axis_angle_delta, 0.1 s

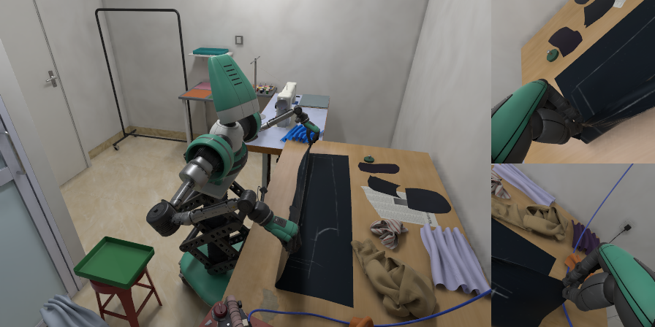R 457 -454 992, 22 0 -98, 98 1 22, 0, tips 15 36 125, 24 48 125, 6 50 126, -10 43 56, -22 42 51. L 386 542 892, -1 0 -100, -100 -1 1, 0, tips 14 -39 125, 22 -49 125, 4 -48 126, -13 -47 122, -28 -49 109. Base. Camera 557 -1170 1731, -29 81 -51, 94 33 -1

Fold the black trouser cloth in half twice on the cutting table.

right position: 1.6 0.2 -1.1; rotation: 0.01 1.00 0.00 2.1; thumb: 0.5 3.8 -1.9; index: -0.6 -1.7 -0.9; middle: -0.2 -1.9 -1.2; ring: 0.0 0.0 -0.1; little: 0.1 -0.1 0.0
left position: 0.7 0.1 -0.4; thumb: 0.6 -3.8 -1.9; index: -0.3 2.0 -1.0; middle: 0.1 1.0 -0.6; ring: 0.0 0.0 0.0; little: 0.0 0.0 0.0
base: 0.0 0.0 0.0
